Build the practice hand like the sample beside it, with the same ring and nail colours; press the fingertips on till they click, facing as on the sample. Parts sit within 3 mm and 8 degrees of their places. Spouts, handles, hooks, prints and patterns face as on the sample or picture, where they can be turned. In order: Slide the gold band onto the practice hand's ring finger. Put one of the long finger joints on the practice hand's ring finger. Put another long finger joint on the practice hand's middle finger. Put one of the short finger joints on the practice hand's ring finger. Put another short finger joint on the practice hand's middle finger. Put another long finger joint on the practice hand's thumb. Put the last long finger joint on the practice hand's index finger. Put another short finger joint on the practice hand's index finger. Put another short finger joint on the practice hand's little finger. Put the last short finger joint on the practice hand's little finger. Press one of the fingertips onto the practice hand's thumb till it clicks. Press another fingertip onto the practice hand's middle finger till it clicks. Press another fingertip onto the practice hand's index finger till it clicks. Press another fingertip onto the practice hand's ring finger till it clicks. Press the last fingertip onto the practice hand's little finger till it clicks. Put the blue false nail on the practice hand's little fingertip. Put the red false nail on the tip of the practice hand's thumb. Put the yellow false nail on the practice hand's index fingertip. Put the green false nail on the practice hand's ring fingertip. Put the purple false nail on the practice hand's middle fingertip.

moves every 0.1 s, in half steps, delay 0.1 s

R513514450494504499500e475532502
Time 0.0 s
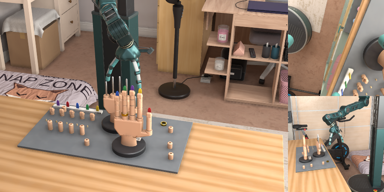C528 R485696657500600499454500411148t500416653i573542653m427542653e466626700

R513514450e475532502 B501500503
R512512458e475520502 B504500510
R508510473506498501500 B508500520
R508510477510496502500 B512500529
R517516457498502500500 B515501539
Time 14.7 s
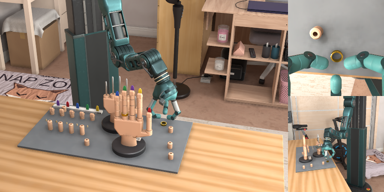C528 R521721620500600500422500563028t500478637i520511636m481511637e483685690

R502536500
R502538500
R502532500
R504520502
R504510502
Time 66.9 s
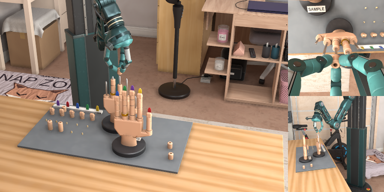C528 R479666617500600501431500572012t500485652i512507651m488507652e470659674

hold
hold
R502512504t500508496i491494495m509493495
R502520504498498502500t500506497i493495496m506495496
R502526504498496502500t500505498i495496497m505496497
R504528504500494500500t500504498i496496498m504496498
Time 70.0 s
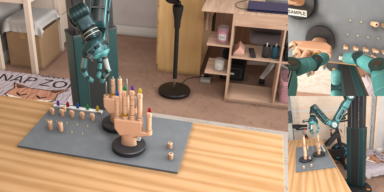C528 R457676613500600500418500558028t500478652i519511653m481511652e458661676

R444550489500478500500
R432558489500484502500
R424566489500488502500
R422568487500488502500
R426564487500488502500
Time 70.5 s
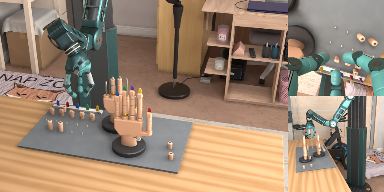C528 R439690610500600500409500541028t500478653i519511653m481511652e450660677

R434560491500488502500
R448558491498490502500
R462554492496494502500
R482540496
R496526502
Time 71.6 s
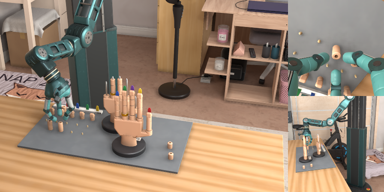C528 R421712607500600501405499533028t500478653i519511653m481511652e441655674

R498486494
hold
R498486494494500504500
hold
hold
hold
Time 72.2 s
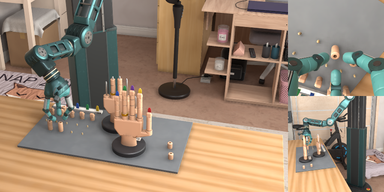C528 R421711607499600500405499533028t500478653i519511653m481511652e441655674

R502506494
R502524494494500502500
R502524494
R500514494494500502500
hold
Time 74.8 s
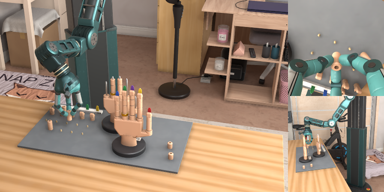C528 R433705606500600499405500533012t500487652i512507652m486508652e447658676

R592432495
R590432495t500510495
R590432495
R592432495
R592432497
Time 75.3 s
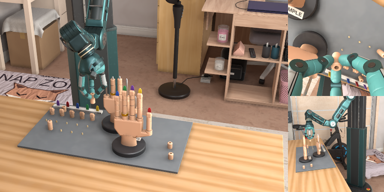C528 R457685604500600499405500533012t500487652i512507652m487508652e457657672

R592436499500500500500
R596446509
R598460521
R592492537
R577526545
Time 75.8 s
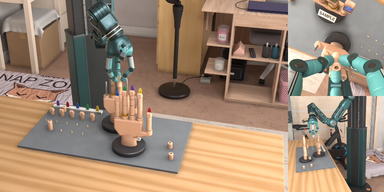C528 R482669606500600499406500533012t500487652i512507652m487508652e469654666

R552558537
R528572522
R512556510
R504530502
R504514500
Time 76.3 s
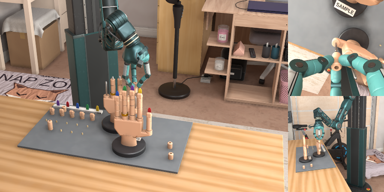C528 R493681614500600499406500533012t500487652i512507652m487508652e474661677

hold
hold
hold
hold
hold
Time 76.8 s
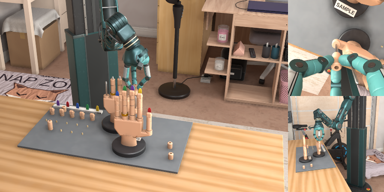C528 R493682613500600499405500533012t500487652i512507652m487508652e474661677

hold
R504504502
hold
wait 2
R504512500t500508497i489495495m511493494
R506522498t500506497i492496496m509494495
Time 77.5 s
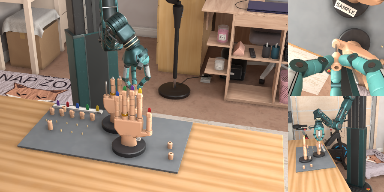C528 R493683614500600499405500533012t500487652i512507652m487508652e474661678

R506530498t500505498i493497497m507495496
R504536500500498500500t500504498i494498497m506496497
R504546500502496500500t500502499i497499499m503497498
R504550500500494500500i497499499
R502542500i497499499
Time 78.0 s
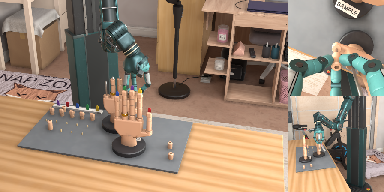C528 R494691613500600500405500531013t500486652i513507652m486508652e473663680

R502528502t500502499i497499499m503498499
R504514502t500501500i499500500m501499500
Rt500499500i501500500m499500500
Rt500499500m499501500
Rt500498500i502501500m498501500
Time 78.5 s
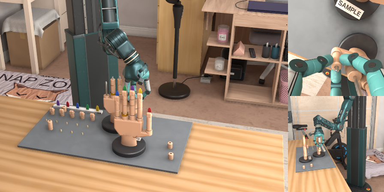C528 R494697613500600500405500530015t500485653i514508653m485508652e473664682

R504504500t500497500i502501500m498501500
Rt500497500i503502500m497502500
Rt500497500m499501500
hold
Rt500498500
hold
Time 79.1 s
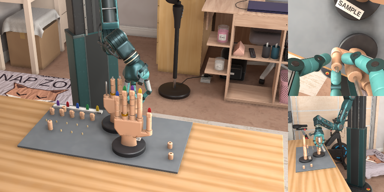C528 R494697613500600500404500530023t500480653i517510653m483510652e473664682

hold
R504486500
R504468500
R504446500
R502428500
R496420496
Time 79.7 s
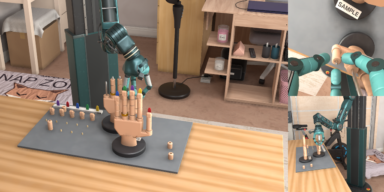C528 R494690613500600499405501530024t500480653i517510653m483510652e473663680

R490420492502502502500t500498500i502501500m498501501
R480430484502510502500
R470444478502518502500m498501500
R458464473500518500500
R446482471500516500500
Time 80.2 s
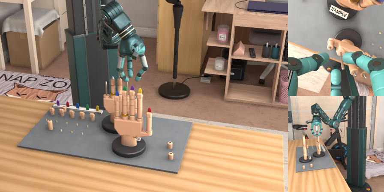C528 R489670609500600500407500536027t500478653i519511653m481511653e473655669

R428504477
R414522485
R412536495500498502500
R418544505500494502500
R422548509
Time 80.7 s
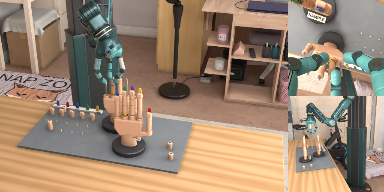C528 R468671604500600500409500542028t500478653i519511653m481511652e462654667

R422550511500496500500
R426550511500492500500
R428546509500490502500
R428546509500490502500
R426548509500490502500
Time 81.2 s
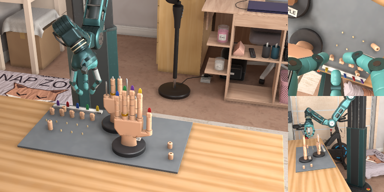C528 R446684606500600500407500536028t500478653i519511653m481511652e452657672

R422550511
R416550511
R414550511
R414546509498500502500
R428548505496500504500
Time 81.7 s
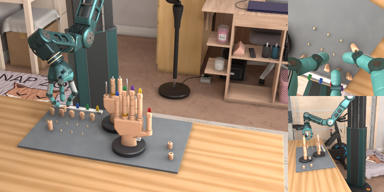C528 R423698608500600500405500532028t500478653i519511653m481511652e442655674

R446548501494500504500
R472534498
R490514494
R498496492494502506500
hold
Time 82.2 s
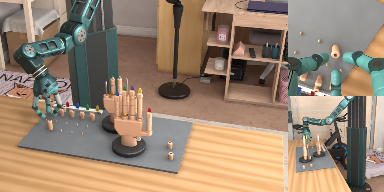C528 R411711610500600500405500532028t500478653i519511653m481511652e435653674

hold
hold
R496478488
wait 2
R494476486
hold
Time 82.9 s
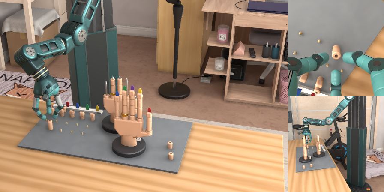C528 R411712610500600501406500533028t500478653i519511653m481511652e436653674

hold
hold
R496494488490500506500
R494510486488498506500
R494510486488498506500
R492500484
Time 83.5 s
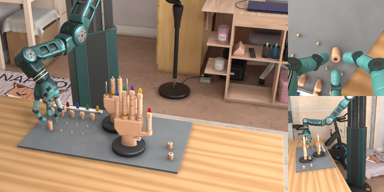C528 R411715610500600500405500532028t500478653i519511653m481511652e435653674

R492488484
hold
hold
Rt500503500i497498500m502499500
Rt500505500i495497500m504498500
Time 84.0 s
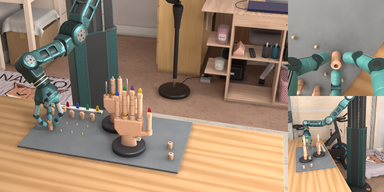C528 R411720610501600500405500532028t500478653i519511653m481511652e435652674

Rt500505500i495497499
Rt500505500i495497499m504498500
Rt500504500m504497500
Rt500503499i496498499m503498499
Rt500506497i491495496m508495496
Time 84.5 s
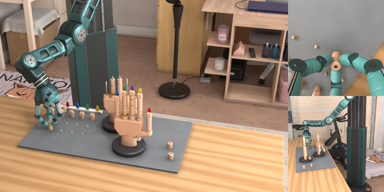C528 R411720610501600500405500532015t500485653i513508652m485508653e435652674

Rt500510495i487492493m512493493
Ri487493493m513493493
Ri488493493
Rm513493493
Rt500509495i488493492m513492492
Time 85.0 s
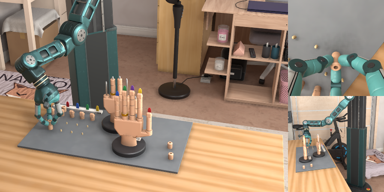C528 R411720610501600500405500532012t500486652i511507652m486508652e435652674

hold
Ri487493492m514492492
hold
R490468482
R490466482
hold
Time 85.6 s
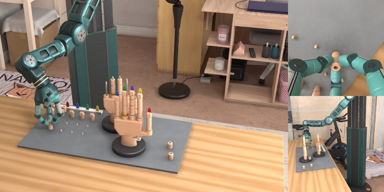C528 R411720610501600500405500532012t500486651i511507651m486508652e435652674

R490468482
hold
hold
R492460482
R494450484
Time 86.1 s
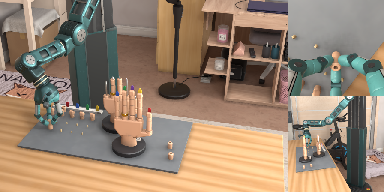C528 R411719610501600500405500532012t500486651i511507651m486508652e435652674

R504436488490500506500
R516426490492502506500
R534430490496506504500
R554440491498510502500
R574442491498512502500
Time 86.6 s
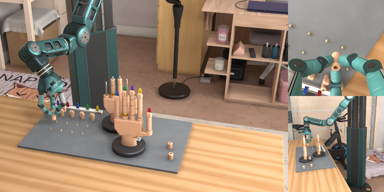C528 R416707610500600500406500535012t500486651i511506651m486508652e438655676

R586434491498512502500
R590430493498512500500
R592434495500514500500
R594436495502514500500
R594436495502514500500
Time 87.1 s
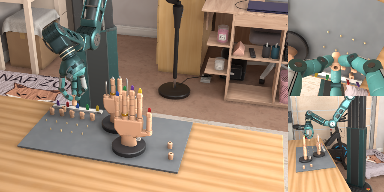C528 R439689608499600499411500546012t500486651i511506651m486508652e449659677

R592436493500514500500
R592436495500514500500
R596438499500516500500
R598442505500520500500
R600456521500518500500
